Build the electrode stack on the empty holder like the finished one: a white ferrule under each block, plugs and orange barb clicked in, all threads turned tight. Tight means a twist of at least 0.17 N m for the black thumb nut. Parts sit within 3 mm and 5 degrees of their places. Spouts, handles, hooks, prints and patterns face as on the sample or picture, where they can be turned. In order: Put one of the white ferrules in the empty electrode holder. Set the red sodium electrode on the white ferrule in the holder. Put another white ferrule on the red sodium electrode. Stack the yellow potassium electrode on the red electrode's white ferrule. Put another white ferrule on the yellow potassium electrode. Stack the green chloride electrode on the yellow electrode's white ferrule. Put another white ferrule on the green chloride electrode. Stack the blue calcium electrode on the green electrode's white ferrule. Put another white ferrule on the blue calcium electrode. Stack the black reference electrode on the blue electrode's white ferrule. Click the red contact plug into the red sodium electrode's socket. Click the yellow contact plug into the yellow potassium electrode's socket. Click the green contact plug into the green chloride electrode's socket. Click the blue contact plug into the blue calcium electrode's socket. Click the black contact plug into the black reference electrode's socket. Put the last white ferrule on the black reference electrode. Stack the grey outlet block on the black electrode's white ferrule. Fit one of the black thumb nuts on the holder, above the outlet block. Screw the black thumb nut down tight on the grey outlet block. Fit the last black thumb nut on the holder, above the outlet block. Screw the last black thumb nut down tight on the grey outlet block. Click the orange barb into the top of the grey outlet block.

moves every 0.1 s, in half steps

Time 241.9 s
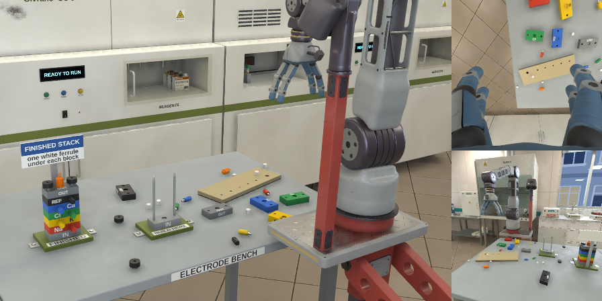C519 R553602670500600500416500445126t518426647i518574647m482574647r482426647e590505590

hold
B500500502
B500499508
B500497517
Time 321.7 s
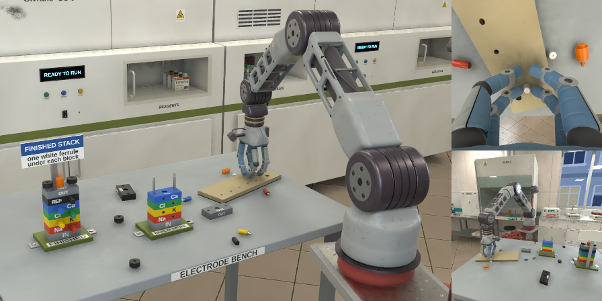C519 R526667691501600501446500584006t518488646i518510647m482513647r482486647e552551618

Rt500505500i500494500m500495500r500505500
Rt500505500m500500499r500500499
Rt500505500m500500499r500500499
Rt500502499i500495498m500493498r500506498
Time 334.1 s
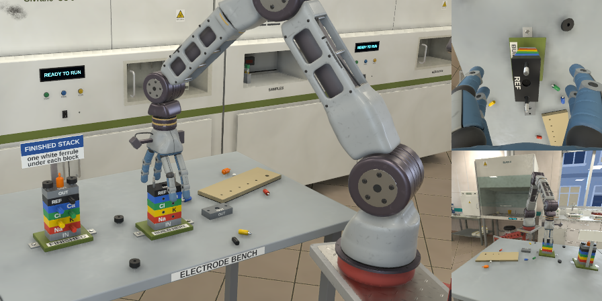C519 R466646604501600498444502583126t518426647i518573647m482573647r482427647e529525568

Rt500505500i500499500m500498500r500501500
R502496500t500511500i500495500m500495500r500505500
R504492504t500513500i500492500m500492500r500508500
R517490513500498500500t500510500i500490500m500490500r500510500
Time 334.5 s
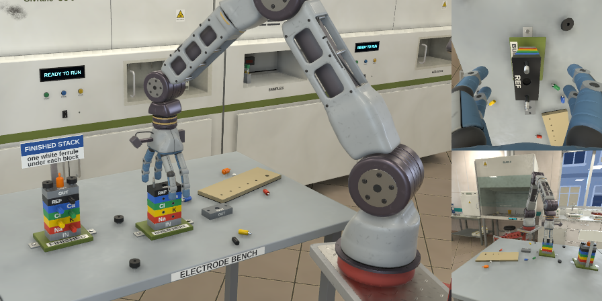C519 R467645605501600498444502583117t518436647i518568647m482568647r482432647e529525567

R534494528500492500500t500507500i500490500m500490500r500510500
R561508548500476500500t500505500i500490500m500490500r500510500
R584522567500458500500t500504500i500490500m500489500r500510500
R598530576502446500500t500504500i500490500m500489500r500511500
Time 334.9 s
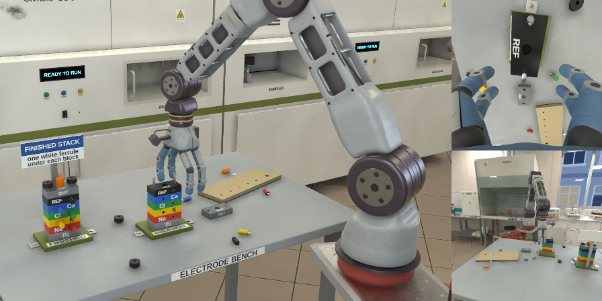C519 R478646614501600498431502572096t518444647i518556647m482555647r482445647e534523572

R600532578502442500500t500506500i500490500m500489500r500511500
R600534576502442500500t500507500i500489497m500489495r500511496
R600532576502440500500t500507499i500489492m500489490r500511491
R600532576502440500500t500508498i500489488m500489486r500510487
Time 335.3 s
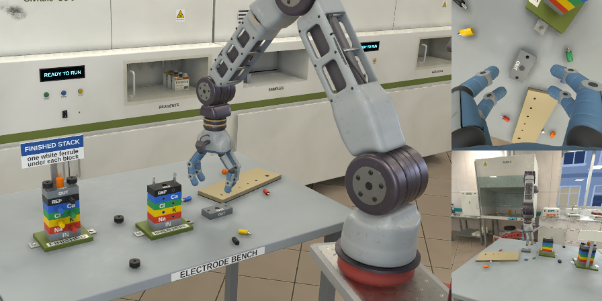C519 R499653631500600500407500537074t518452647i518541644m482540642r482460643e542524581

R600534576500440498500t500508495i500491487m500490489r500509488
R598534578502440498500t500508492i500491491m500490493r500509492
R598532578502442500500t500509488i500491495m500491497r500510496
R598532576502444500500t500509489i500496499m500497499r500503499
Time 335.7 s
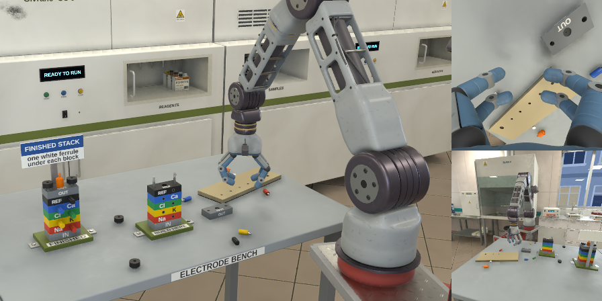C519 R519660647500600500400500495050t518464638i518529631m482527631r482472631e550528593

R594534574502448500500t500509493i500496500m500497500r500503500
R575534559502462498500t500508497i500496500m500498500r500503500
R554532541502480498500t500507499
R527526522t500495503i500497499m500497499r500503499
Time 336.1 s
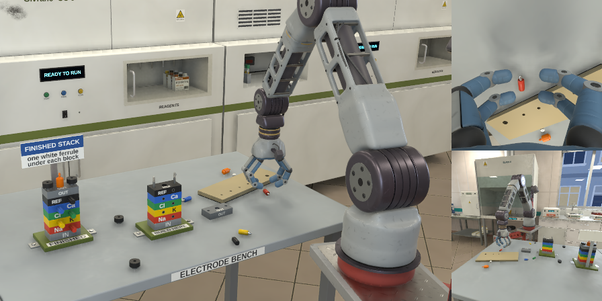C519 R535667660500600501405500468034t518474631i518524631m482524631r482476631e556533603

R512516509t500502500i500499500m500499500r500501500
R500508500
R500502500
hold
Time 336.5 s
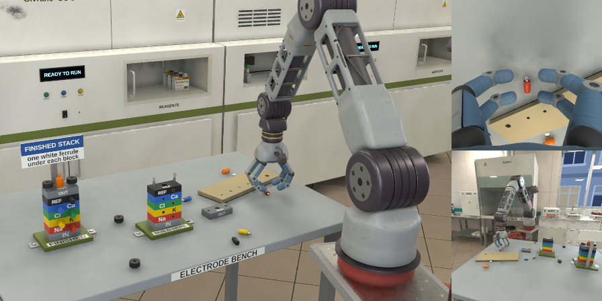C519 R537669661500600501405501468032t518476631i518523631m482523630r482476631e557534604

hold
R500512500498498500500t500501500i500498500m500498500r500502500
R500526500t500504500i500495500m500495500r500505500
R500530500t500504500i500495500r500505500
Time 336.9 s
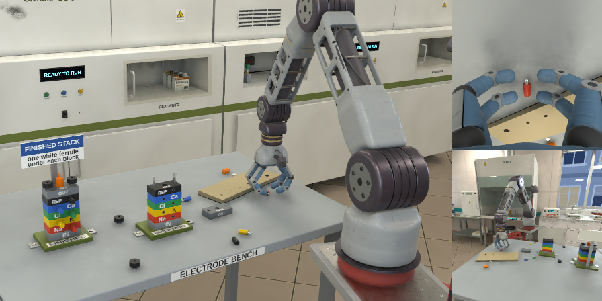C519 R537673661500600500406501467026t518478631i518521631m482521630r482479631e556536606

R500524498498500500500t500504500i500495500m500495500r500505500
R500516500t500503500i500495500m500495500r500505500
R500510500t500503500i500495500m500495500r500505500
R500504500t500503500i500495500m500495500r500505500
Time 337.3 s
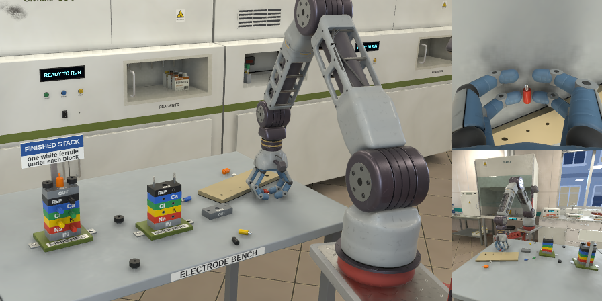C519 R537676661501600499406500467016t518482631i518515631m482515630r482485631e555538608

Rt500504500i500495500m500495500r500505500
Rt500504500i500495500m500495500r500505500
Rt500504500i500495500m500501500r500500499
Rt500504500i500495500m500501500
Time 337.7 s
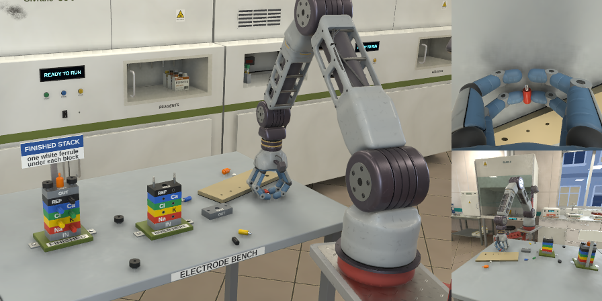C519 R537676661500600500406500467006t518487631i518509631m482513631r482487631e555538608

Rt500505500i500495500r500500499
Rt500505500i500496500
Rt500504500
Rt500504499
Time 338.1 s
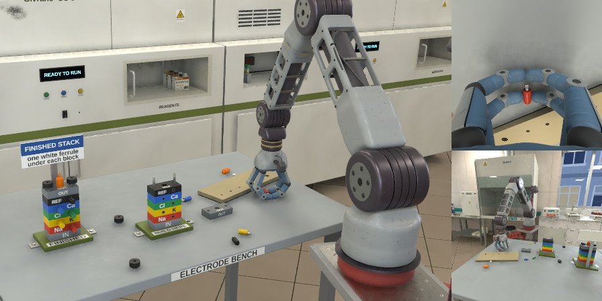C519 R537676661500600499406500467000t518492631i518506631m482514631r482487630e555538608

Rt500501498i500497498m500497498r500502499
Ri500496497m500496498r500503499
Rt500501499i500495498m500495498r500504499
R500494500t500502499i500496498
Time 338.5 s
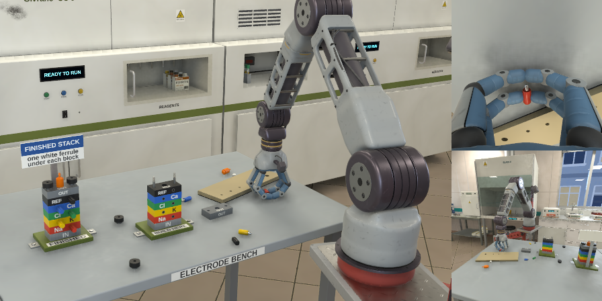C519 R537676661500600499406500467000t518492631i518504631m482512630r482487631e555538608

R500488498
R504484494
R507484490
R507496488
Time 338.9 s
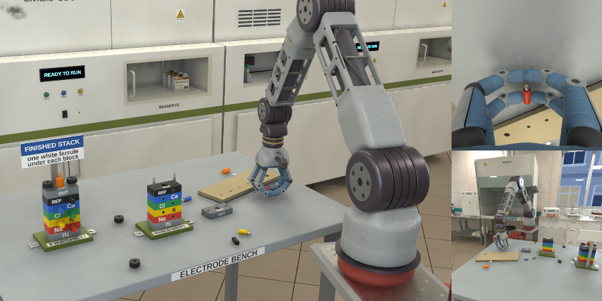C519 R538673659500600500406500467000t518492631i518504631m482512630r482487631e556536606

R507508490
R504516494
R502514498
R500510498
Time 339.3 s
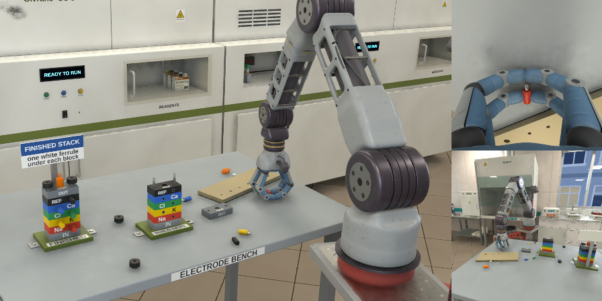C519 R538676658500600499406500467000t518492631i518504631m482512630r482487631e556537607

Ri500497498
hold
Rt500501498
Rt500501499i500498499
Rt500497500i500503500m500500499r500500499
Rt500490501i500513501m500507500r500494500
Rt500486500i500519500m500511500r500490500
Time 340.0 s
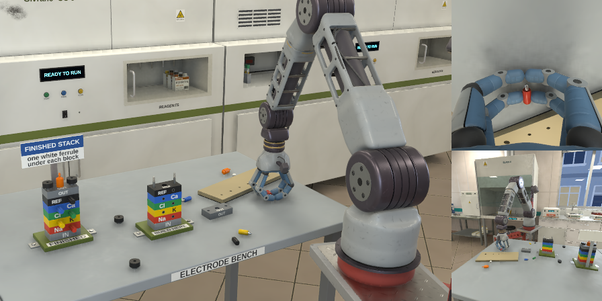C519 R538676658500600499406500467004t518488631i518508631m482514630r482486631e556537607

R500498500t500488500r500490500
R498492502t500494500r500494500
R498482506500494500500
R491470515500466500500i500501500
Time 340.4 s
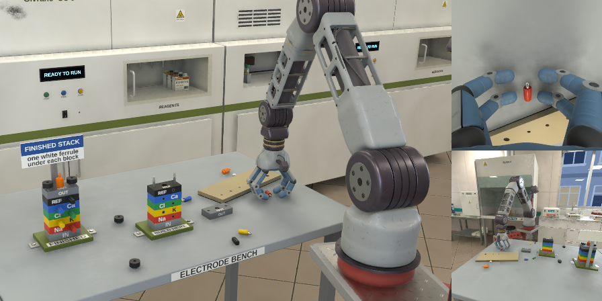C519 R538674659501600499406500466031t518476631i518523631m482523631r482477631e556536606

R482464527500438500500
R478472533500430500500
R478484533500438500500
R485498521500462500500
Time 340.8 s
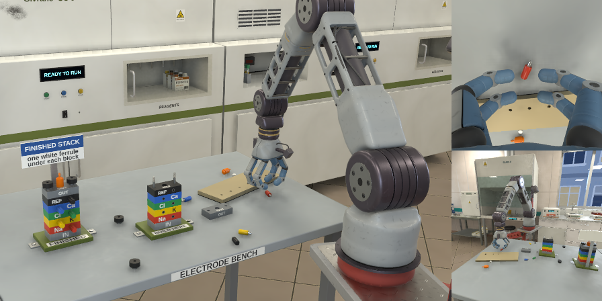C519 R534668665501600500430500428031t518476631i518523631m482523631r482477631e555536606

R493508510
hold
R500504502
hold
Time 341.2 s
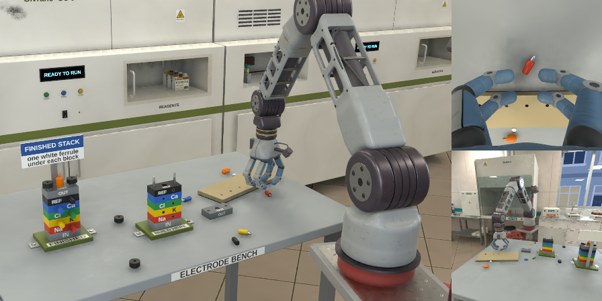C519 R533669666501600500435500424031t518476631i518523631m482523631r482477631e555537607

hold
R498514498t500503500i500498500m500498500r500502500
R498528498t500506500i500495500m500495500r500505500
R498532498r500505500
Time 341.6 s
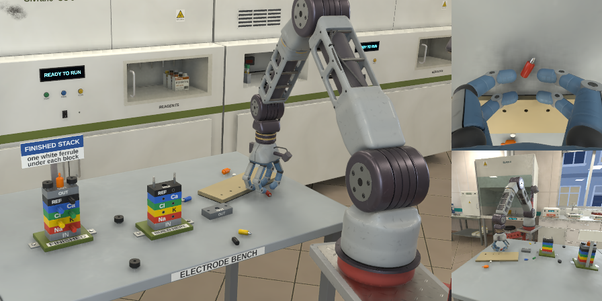C519 R533673666501600500435500424024t518480631i518521631m482521631r482480631e554539609

R500524500502500502500i500495500m500495500r500505500
R500518500t500502500i500495500m500495500r500505500
R500510500500500500500t500502500i500495500m500495500r500505500
Rt500503500i500495500m500495500r500505500
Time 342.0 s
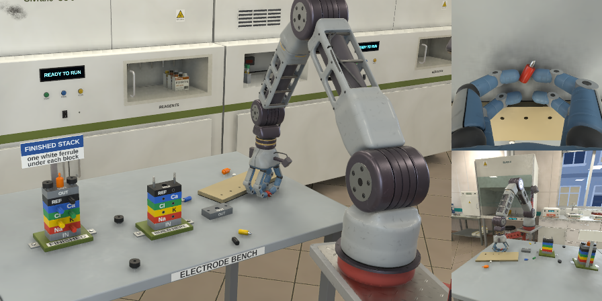C519 R533676666500600500435500424016t518483631i518515630m482515631r482485631e553541610

R500502500t500503500i500495500m500495500r500505500
Rt500504500i500495500m500495500r500505500
R500502500t500499500i500500501m500495500r500505500
Ri500501500m500495500r500505500
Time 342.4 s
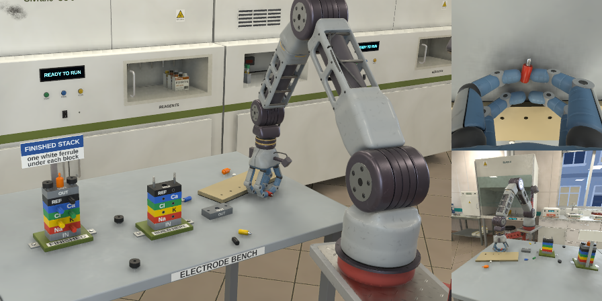C519 R533676666500600500435500424011t518485631i518512631m482510631r482490631e553541610

Rm500495500r500505500
Rt500503499i500496499m500498499r500502499
Rt500508496i500489494m500491494r500509494
Rt500513493i500483490m500485489r500515489
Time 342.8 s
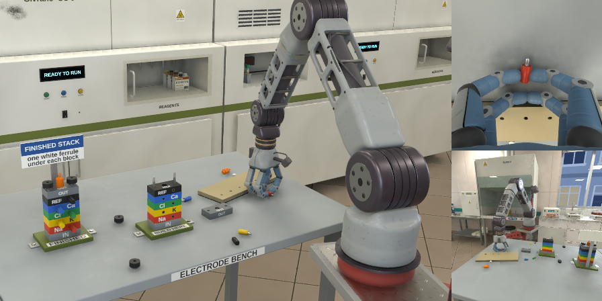C519 R533676666500600500435500424008t518486630i518510630m482506629r482494629e553541610

Rt500512493i500482489m500484489r500516489
Rt500512494m500484489r500516489
hold
R500490500
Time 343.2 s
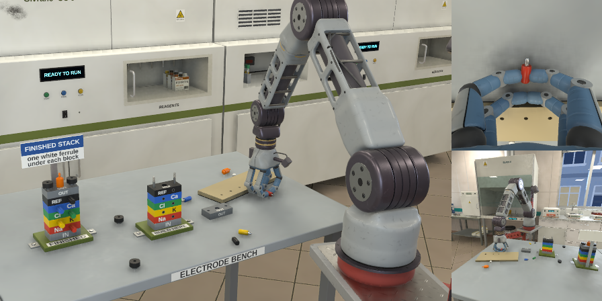C519 R533676666500600500435500424007t518488630i518510630m482506629r482494629e553541610

R498480496
R491466481500504500500
R482458461500516500500
R472458436500548500500
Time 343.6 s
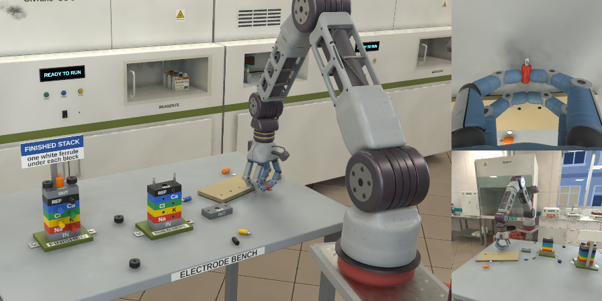C519 R530669660500600501428500430007t518488630i518510630m482506629r482494629e553536605

R463468420502580498500
R461482414502598498500
R463490418502602498500
R465498420500604500500
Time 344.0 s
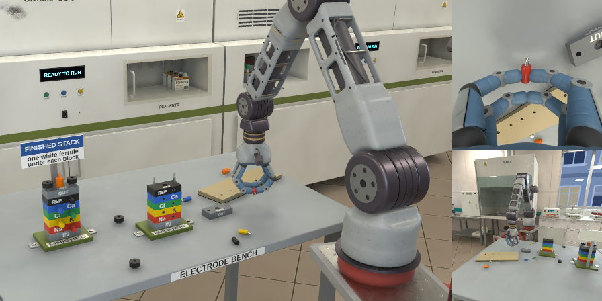C519 R523665643502600502400502493007t518488630i518510630m482506629r482494629e550528594

R463502420502604500500
R463504420502602500500
R463504420504602500500
R465502420504602500500
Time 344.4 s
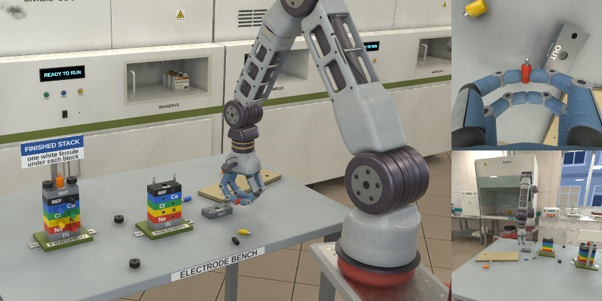C519 R515666626504600503421501562007t518488630i518510630m482506629r482494629e545525585

R465502422504600500500
R464504424504600502500
R464504424504598502500
R462504424506598502500
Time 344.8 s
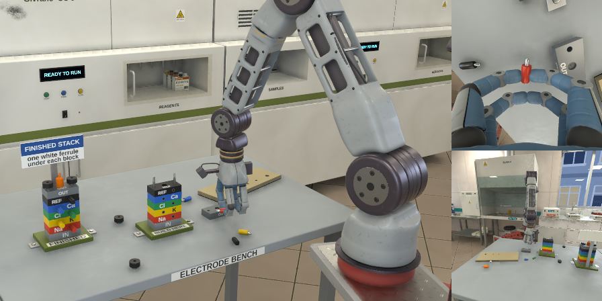C519 R508667609505600503481498598007t518488630i518510630m482506629r482494629e540523577

R460504424506598500500
R460504426506598502500
R456504427506600502500
R452504429506598502500
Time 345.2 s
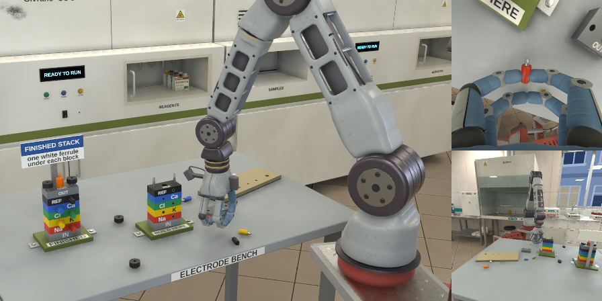C519 R499668594507600504550493587007t518488630i518510630m482506629r482494629e534522568

R440504432506590502500
R428504438506578502500
R430504466504550502500
R442504499500522502500
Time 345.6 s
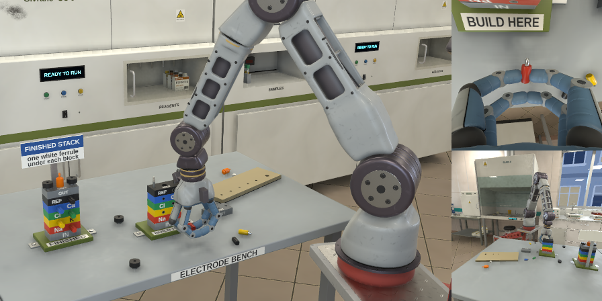C519 R486668584507600505583491555007t518488630i518510630m482506629r482494629e526525561

R461502518
R477500521
R489500513
R496500506
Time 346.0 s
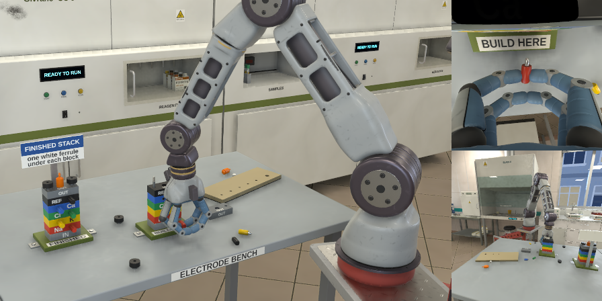C519 R481669587507600504584492554007t518488630i518510630m482506629r482494629e523527563

hold
hold
R495500512502494500500
R488498525504490502500t500516489i500476483m500478483r500522483
R484500531504492502500t500517488i500475482m500476481r500524481
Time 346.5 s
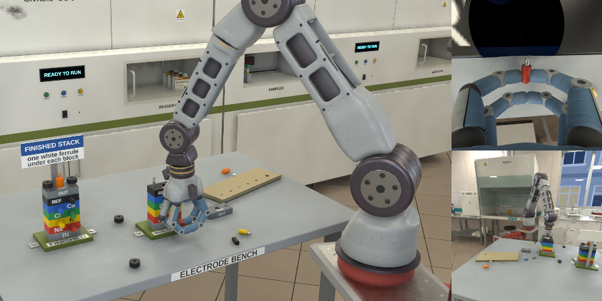C519 R480668590506600506582492557006t518488630i518510630m482506629r482494629e523528564

R484500529t500518488i500474481
R489500523
R491500517
R491500515
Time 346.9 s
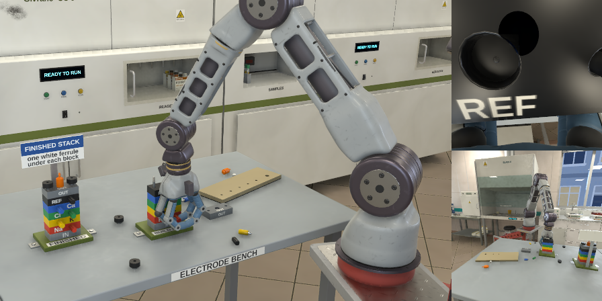C519 R478668594506600506581491558006t518488630i518510629m482505629r482495629e522529566

R489500517
R491500515
R493500514
hold
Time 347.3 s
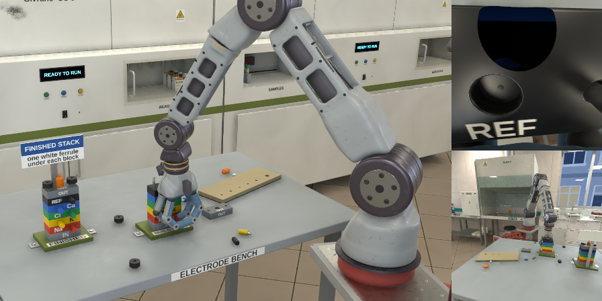C519 R476668596506600507581491559006t518488630i518510629m482505629r482495629e521530567

hold
R498498502
R502498494
hold
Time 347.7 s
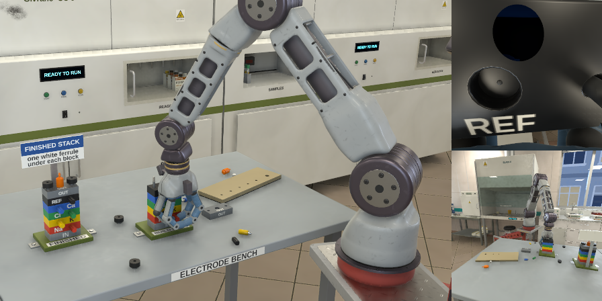C519 R477668596506600507581491558006t518488630i518510629m482505629r482495629e521530567

R502500498
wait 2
Rt500509495i500485492m500487492r500513492
R500500500500500498500t499500500i500499500m500499500r500501500
Rt500499500i500499500m500500501r500500501
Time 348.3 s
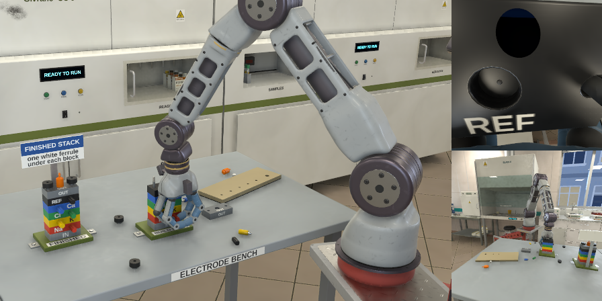C519 R477668596507600507581491558009t518487631i518511630m482506630r482494630e521530566

Ri500500499m500500499r500500499
Rt500500499i500500499m500500499r500500499
Rt500499499m500501499r500499499
Rt500496500i500504500m500504500r500496500
R500498500t500491501i500509500m500511500r500489500
R500488500t501489501i500513500m500514501r500486501
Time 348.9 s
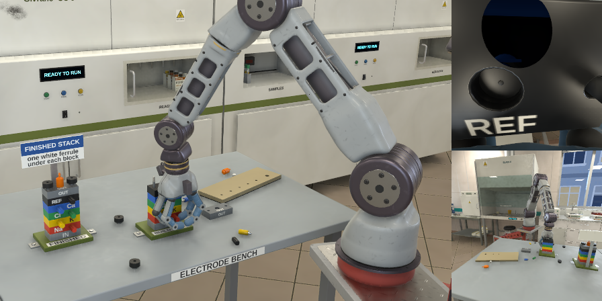C519 R477668596507600507581491558018t518482630i518516630m482511629r482489630e521530566

R502472500t500493501i500508501m500512501r500488501
R504446500t500499500
R506424500500496500500
R514412503498476500500m500502500
